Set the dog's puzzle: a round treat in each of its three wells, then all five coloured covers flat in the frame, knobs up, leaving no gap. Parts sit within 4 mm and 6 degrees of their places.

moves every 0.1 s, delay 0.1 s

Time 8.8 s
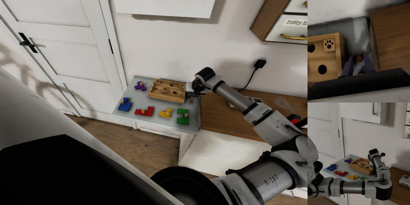C548 R559629379507590542599501483029e595578273

R500500500500500499489
hold
R500500500500500500500
hold
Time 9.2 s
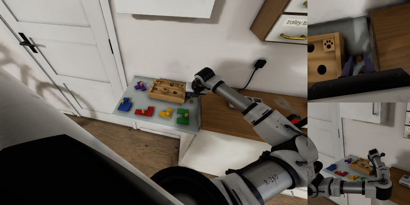C548 R559629379507590543599500483029e595578273

hold
hold
hold
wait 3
R499487500
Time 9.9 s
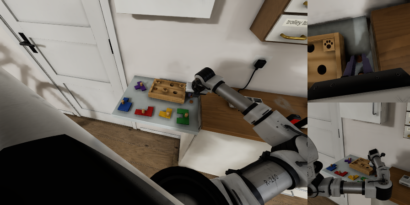C548 R559629379507590543599500483020e595578273

R497474502500501500500
R488465508500502500500
R478467515500503500500
R470472521500503500500
